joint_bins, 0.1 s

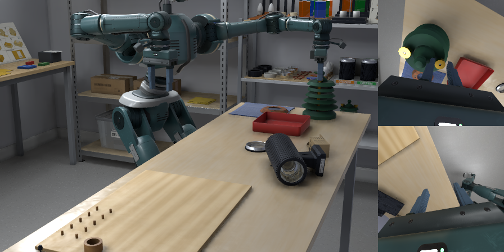R joints 131 67 -124 94 -75 94 103, 444 -409 989, 0 0 -100, -99 -17 0, 61. L joints 103 51 -103 69 98 -89 -134, 553 385 931, 2 0 -100, 48 -88 1, 30. Torso joints 314. Base. Camera 1692 -1503 1311, -69 67 -27, 70 71 -1

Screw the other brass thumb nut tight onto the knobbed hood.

128 128 128 128 128 128 128 141 133 126 119 125 133 129 173 90 127 128 128 128
